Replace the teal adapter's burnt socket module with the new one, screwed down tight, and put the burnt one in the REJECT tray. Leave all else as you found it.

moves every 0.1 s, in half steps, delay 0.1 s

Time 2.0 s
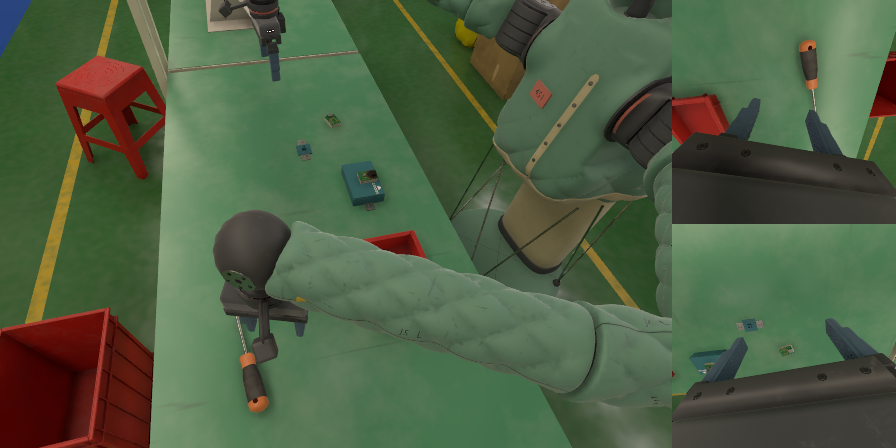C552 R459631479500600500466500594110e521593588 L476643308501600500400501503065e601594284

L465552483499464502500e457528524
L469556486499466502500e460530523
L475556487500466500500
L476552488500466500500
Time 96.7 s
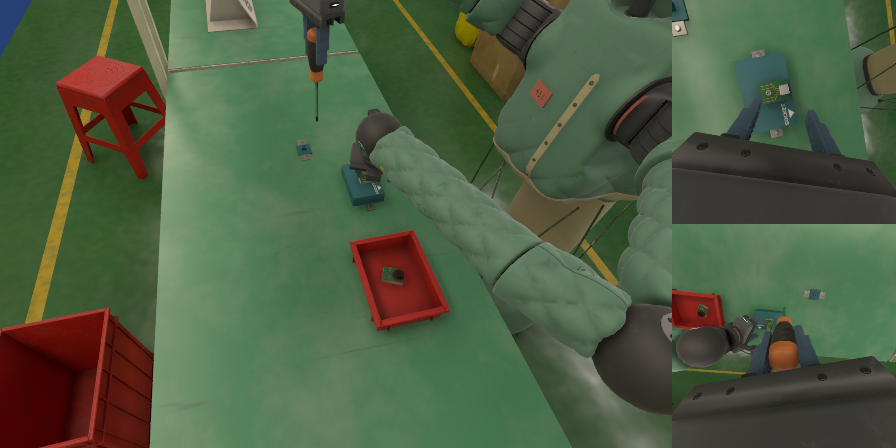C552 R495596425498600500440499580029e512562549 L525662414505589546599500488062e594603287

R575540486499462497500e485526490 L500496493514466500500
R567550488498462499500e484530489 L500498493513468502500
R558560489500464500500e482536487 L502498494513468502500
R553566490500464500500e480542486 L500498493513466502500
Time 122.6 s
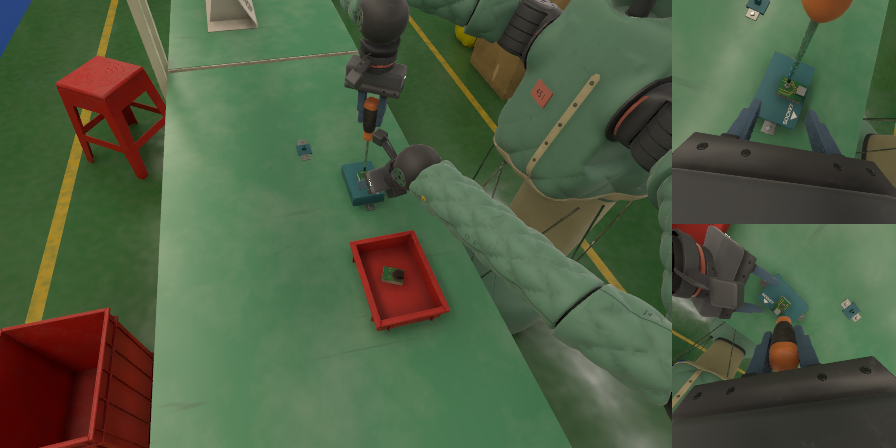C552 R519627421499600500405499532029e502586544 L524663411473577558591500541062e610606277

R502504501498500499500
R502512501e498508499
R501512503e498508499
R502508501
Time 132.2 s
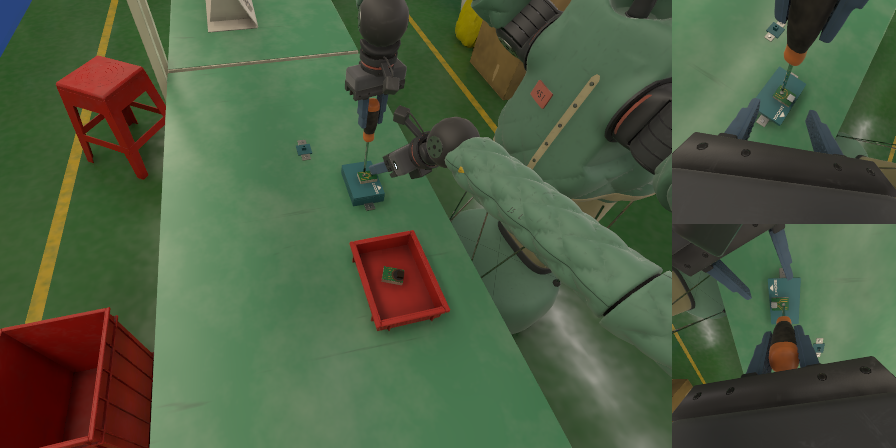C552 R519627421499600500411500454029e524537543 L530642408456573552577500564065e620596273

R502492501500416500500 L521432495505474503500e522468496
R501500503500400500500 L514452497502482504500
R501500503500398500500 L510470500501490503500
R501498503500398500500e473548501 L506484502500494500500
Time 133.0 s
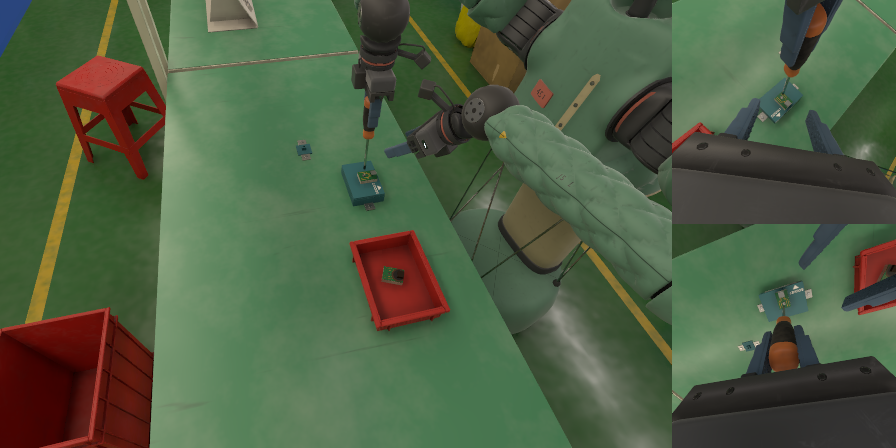C552 R519626421499600500538501407029e514555546 L533631407447571546566500575065e625589273

R503498502498404499500
R507498497493440495500
R513500492488478489500
R519500486484496481500
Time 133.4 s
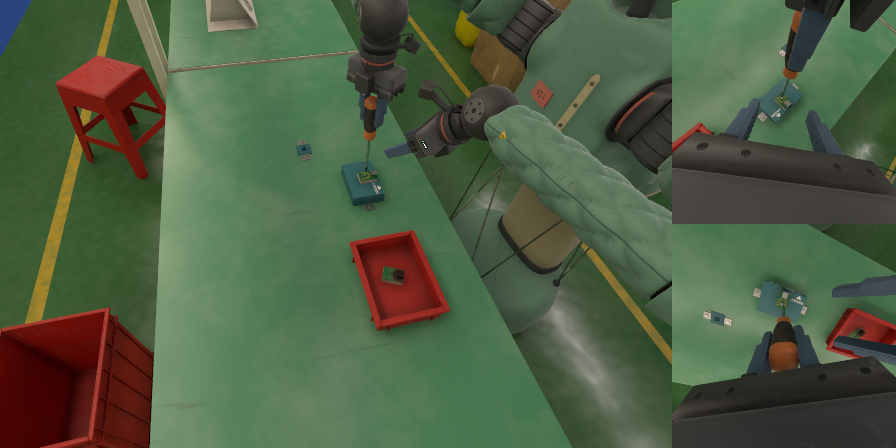C552 R520626420502600497575496434029e512561547 L533631407447571547566500575065e625590273

R523502482480500476500
R524502480477502474500e486548517
R525502478477502474500
R524500480477500474500
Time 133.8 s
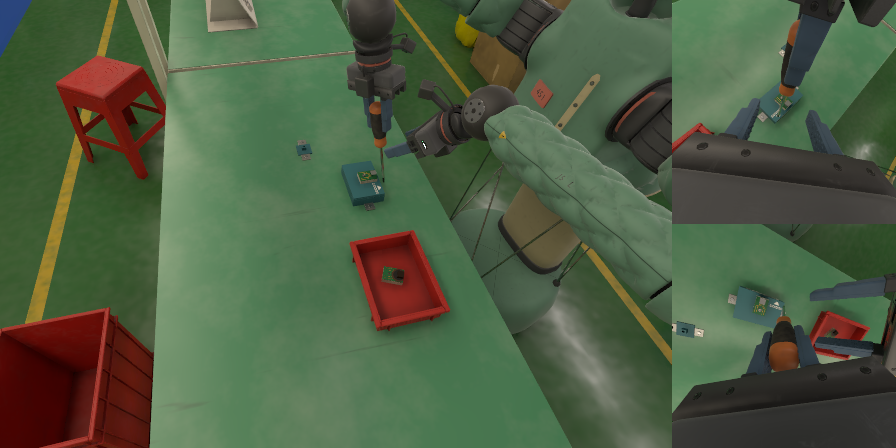C552 R525627415522596480572471437029e509571552 L533631407447571547566500575065e625589273

R524500480478500475500
R524500480478502475500
R524500480478500475500 L502496501
R523500482477500477500
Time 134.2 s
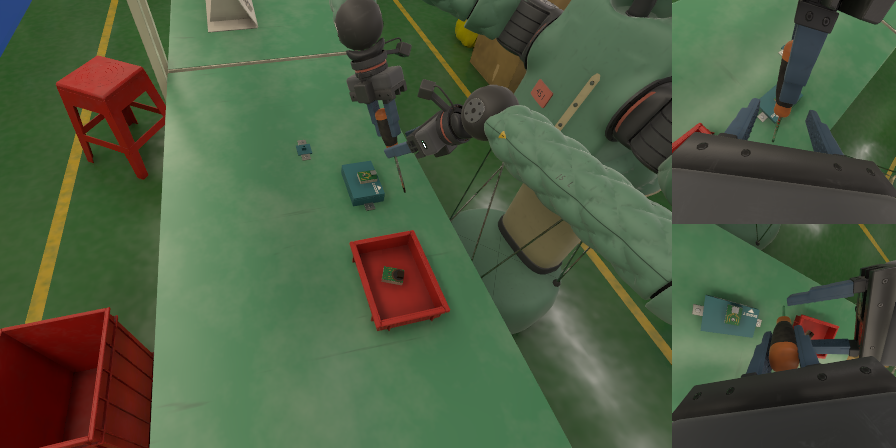C552 R530628410539585465564448443029e506583555 L533631407447571547566500575065e625589273

R521498483479500478500
R517498490485500483500
R512498494491500489500
hold
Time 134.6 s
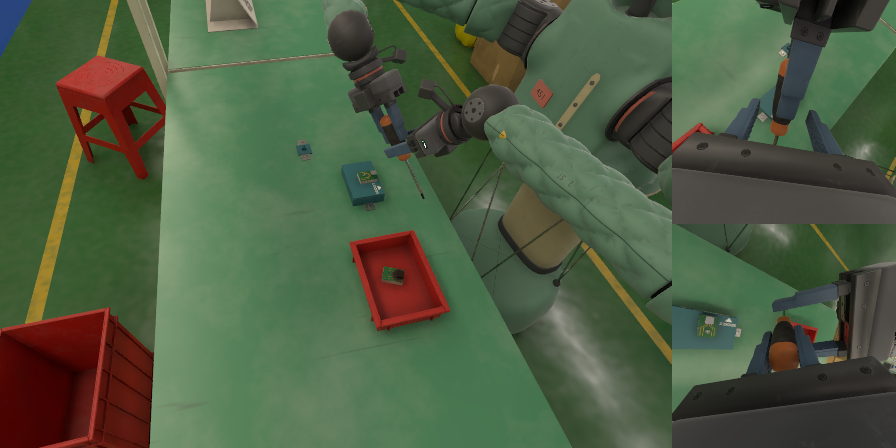C552 R533628407549575456556434450029e505592557 L533631407447571547566500575065e625589273

R503496499498500499500
hold
R502498501
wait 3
R504498501
hold
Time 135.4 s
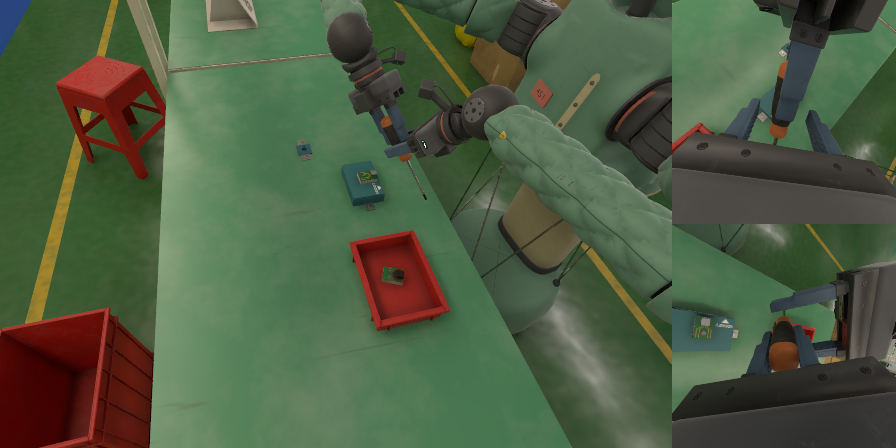C552 R533628407549575455556434450029e505592557 L533631407447571547566500575065e625589273

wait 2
L502498501500500500460
L502498501500500500460
L501498503500500500460
L501498503500500500460
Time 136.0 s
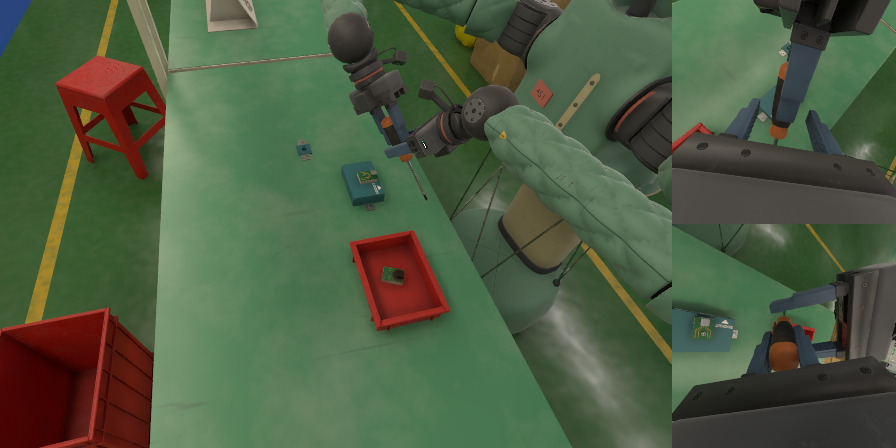C552 R534628407549575455556434450029e505592557 L533631407447571547566500575049e625590273

L502498501500500500462
hold
L503496502
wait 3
R500498500500500500529
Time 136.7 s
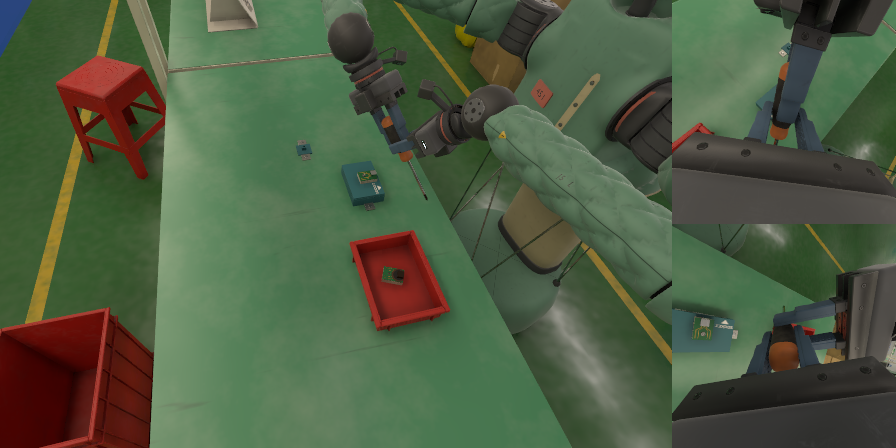C552 R534628407550575456556433450029e505592557 L533631407447571547566500575032e625590273

hold
hold
hold
R497490508
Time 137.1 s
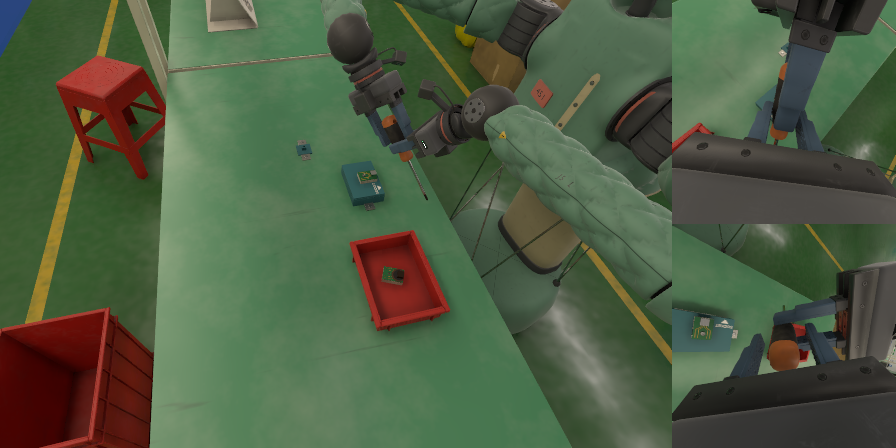C552 R534628406550575456556433450058e505592557 L533631407447571547566500575032e625590273

R487476515
R476458525e507492517
R467444533e511486522
R462436537 L495498494500496500500
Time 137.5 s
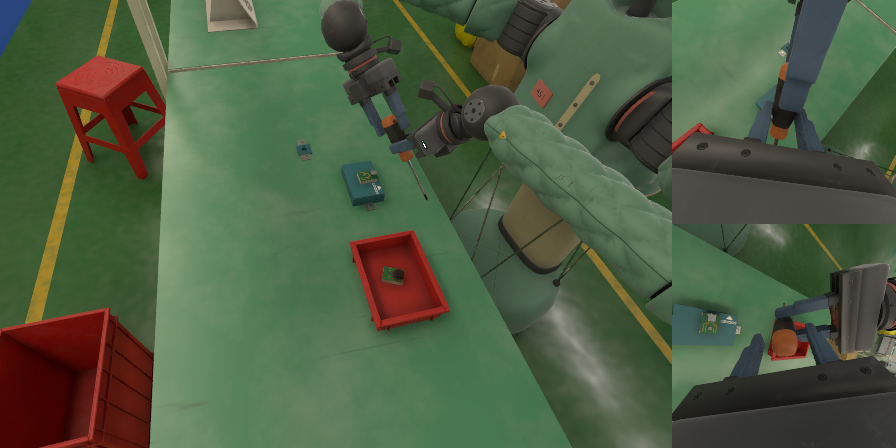C552 R529621411549575456556433450058e507589561 L533631407447571547566500575032e625590273

R465440537 L486500478497486498500
R471452528 L476504461496478495500
R482466519 L467504450495470494500e499490502
R489478512 L461504441494464491500
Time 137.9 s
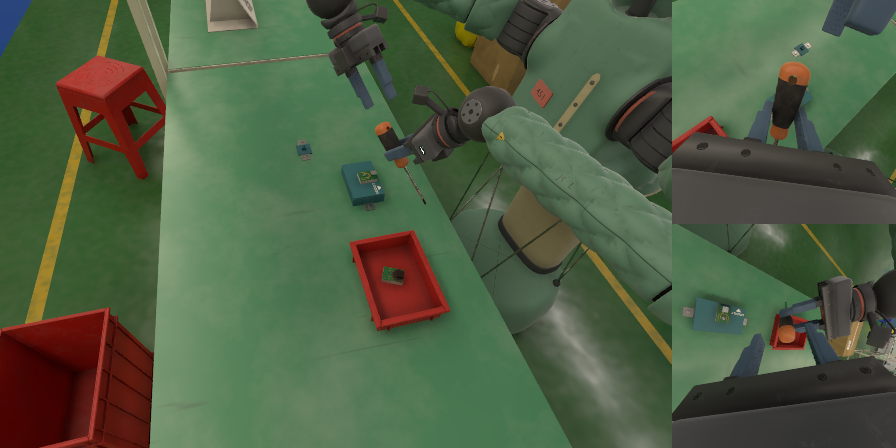C552 R522611417550575456556433450058e509588566 L528632399443574537554500584032e626589273

L462504439494462491500
L463504441494464491500
L463504438495464489500
L465504439497464491500
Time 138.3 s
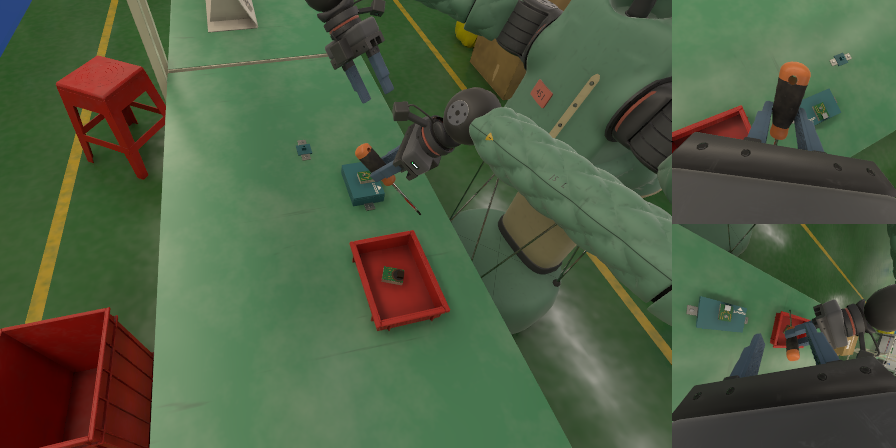C552 R521610418550575456556433450058e510587566 L520633388441578520533500595032e625587273

L463504441497464491500e482490509
L465504442497464491500e482486509
L465504442498464489500
L465506442500464490500
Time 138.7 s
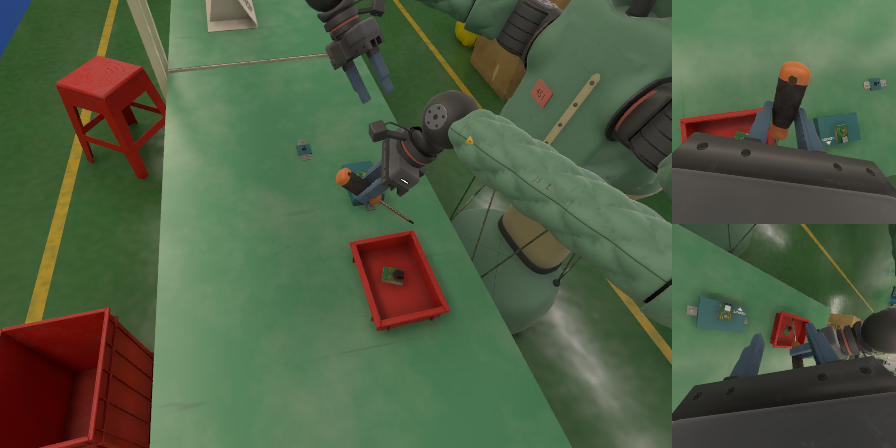C552 R521610418550575456556433450058e510587566 L512635374444583503506500600032e622584275

L465504442500464490500
L465502442501464491500
L467502443502464490500e475496512
L467504443502464490500e474492513
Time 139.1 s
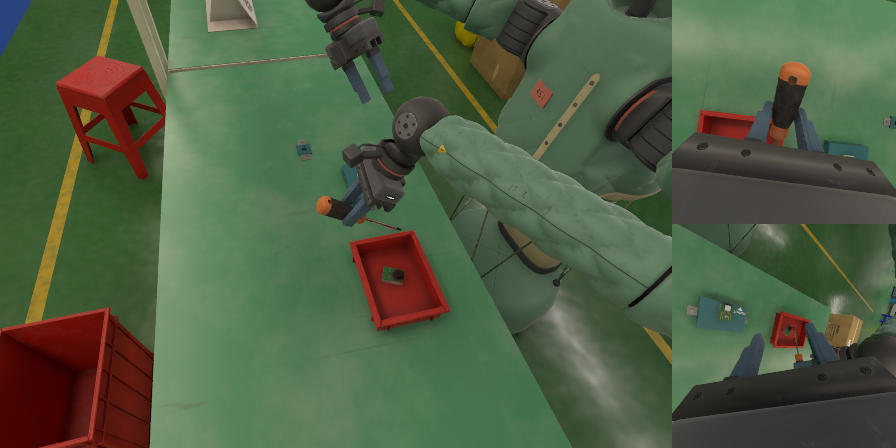C552 R521610418550575456556434450058e510587566 L503637359454588489475500597032e618583277

L467504443501464491500
L468502444503464492500
L468502444504464491500
L467504443506464492500
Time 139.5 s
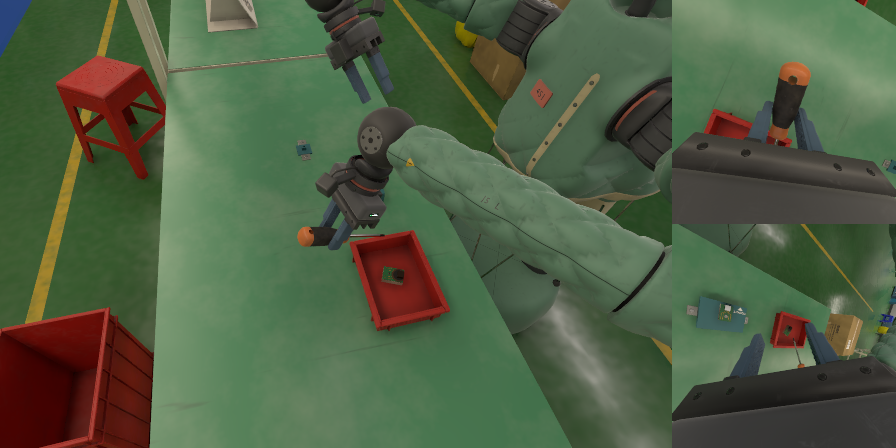C552 R521610418550575456556434450058e510587566 L495638347465591480450500587032e614583279

L466504444506464492500
L467504446506464492500e467504516
L467502446506464492500e466502518
L469502447507466493500e466506518
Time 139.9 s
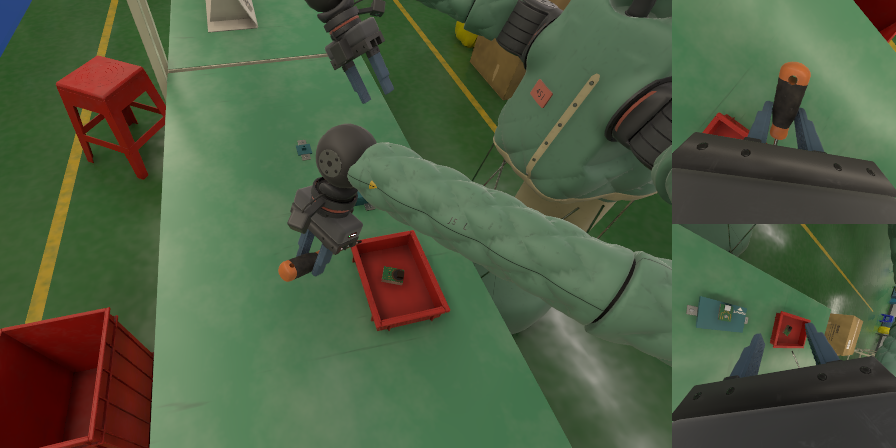C552 R521610418550575456556434450058e510587566 L488640334477594476428500570032e609583282

L466502447508466496500
L466502447508464496500
L466502447508464496500
L466504447509464494500
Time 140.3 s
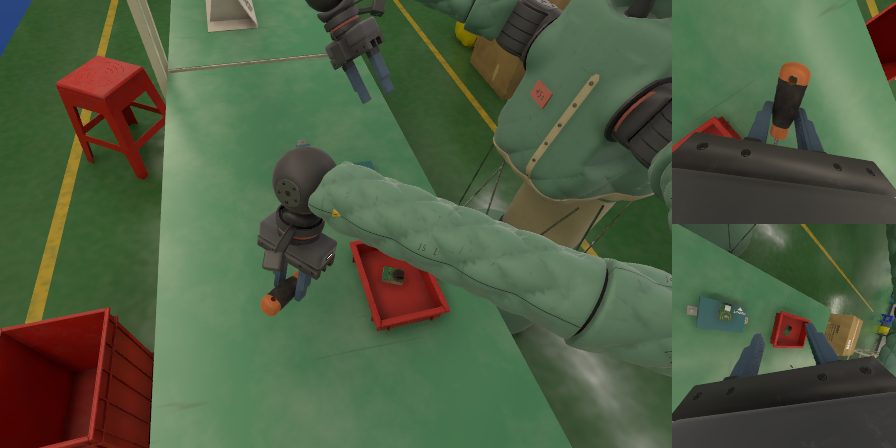C552 R521610418550575456556434450058e510587566 L480641323487597478412500548032e603585284

L466504447508464496500
L467506450509466497500e461514521
L469514450509464497500
L470522452510464500500
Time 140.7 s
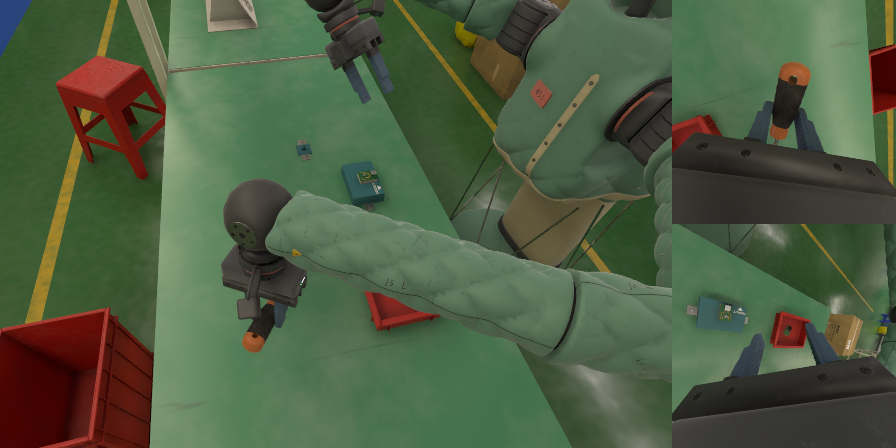C552 R521610418550575456556434450058e510587566 L472644311496598483403500523032e597587287

L471532458510464500500
L475540463510466500500
L481548472509466501500
L486556481509464501500e470540516
